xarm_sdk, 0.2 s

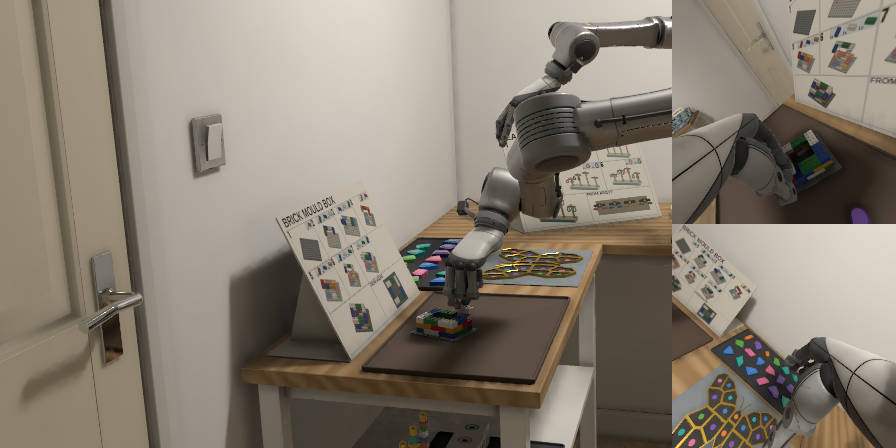R 526 -421 297, 0 0 -100, 100 0 0, 104, tips 9 -10 133, 25 112 135, 7 113 135, -11 113 131. L 641 71 52, 8 2 -100, -42 -91 -5, 1, tips 18 -38 123, 19 -63 123, 7 -47 72, -11 -45 63. Camera 469 1637 528, 24 -95 -19, -97 -23 -6
right.set_servo_cartesian([525.8, -421.5, 296.5, -179.8, 0.0, 90.0])
right.set_gripper_position(850)
right.move_thumb(8.8, -10.0, 133.1)
right.move_index(24.9, 112.3, 134.9)
right.move_middle(6.5, 112.7, 135.3)
right.move_ring(-11.4, 113.1, 131.3)
left.set_servo_cartesian([640.8, 70.7, 52.0, -176.9, -3.9, -25.1])
left.set_gripper_position(10)
left.move_thumb(17.5, -37.7, 122.5)
left.move_index(19.0, -63.3, 123.5)
left.move_middle(7.2, -47.1, 71.7)
left.move_ring(-10.8, -44.7, 63.5)

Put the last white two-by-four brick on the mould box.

right.set_servo_cartesian([525.9, -421.3, 296.5, -179.8, 0.0, 90.0])
left.set_servo_cartesian([639.2, 67.0, 49.7, -174.4, -4.4, -24.2])
left.set_gripper_position(0)
left.move_thumb(17.5, -41.4, 121.2)
left.move_index(19.6, -59.5, 121.7)
left.move_middle(7.1, -47.1, 72.5)
left.move_ring(-10.8, -44.8, 63.4)
